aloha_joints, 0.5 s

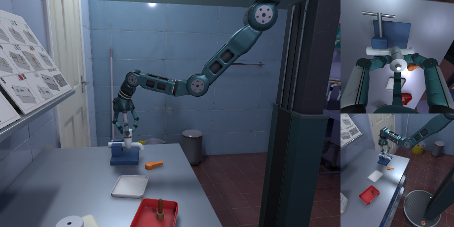R joints 7 35 67 -8 -70 -166, 602 -71 127, -11 4 -99, -93 34 12, 34, tips 0 -24 152, 23 13 151, -21 12 152. Torso joints 769. Base. Camera 438 945 458, -3 -97 -24, -100 2 1
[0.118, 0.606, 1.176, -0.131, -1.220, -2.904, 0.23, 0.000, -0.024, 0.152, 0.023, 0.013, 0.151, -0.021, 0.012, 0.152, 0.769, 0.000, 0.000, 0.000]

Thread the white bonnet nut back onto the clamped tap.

[0.088, 0.643, 1.102, -0.378, -1.319, -2.399, 0.12, 0.000, 0.006, 0.135, -0.013, -0.008, 0.127, 0.014, -0.007, 0.127, 0.769, 0.000, 0.000, 0.000]
